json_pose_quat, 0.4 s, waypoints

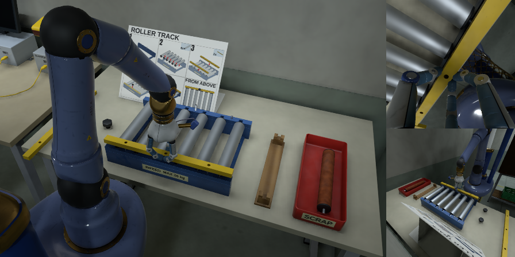R 336 -76 100, -1 1 -100, -100 0 1, 16, tips 0 -26 146, 7 8 142, -8 8 142. Base. Camera -332 -387 841, 72 24 -65, 33 -94 2
{"arm": {"position": [0.336, -0.076, 0.100], "rotation": [0.000, -0.707, 0.707, 0.005], "gripper": 0.016, "thumb": [0.000, -0.026, 0.146], "index": [0.007, 0.008, 0.142], "middle": [-0.008, 0.008, 0.142]}, "base": [0.000, 0.000, 0.000]}

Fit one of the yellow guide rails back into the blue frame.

{"arm": {"position": [0.336, -0.075, 0.082], "rotation": [-0.005, -0.707, 0.707, 0.000], "gripper": 0.001, "thumb": [0.000, 0.001, 0.132], "index": [0.009, -0.009, 0.138], "middle": [-0.010, -0.009, 0.138]}, "base": [0.000, 0.001, 0.000]}
